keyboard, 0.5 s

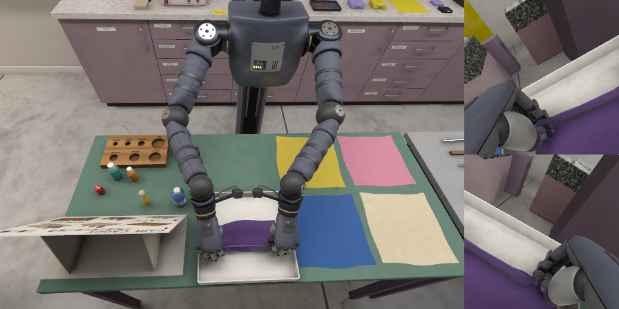R -14 797 220, 20 98 -10, 4 -11 -99, 0, tips 13 45 122, 20 56 126, 3 55 125, -12 50 120, -28 52 109. L 147 797 228, -18 98 -11, -5 11 99, 0, tips 19 -39 125, 21 -53 126, 5 -44 123, -13 -48 122, -28 -50 109. Base. Camera 826, 2 80 59, 100 -3 0

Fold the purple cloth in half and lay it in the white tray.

R> d1 r1 s5 z22 thumb -2 -31 8 index 1 21 3 middle -1 16 2 ring -1 13 1 little -1 13 0 L> d1 r1 s6 k1 z19 thumb -2 22 4 index 1 -21 2 middle 0 -18 1 ring 0 -15 0 little 0 -11 0
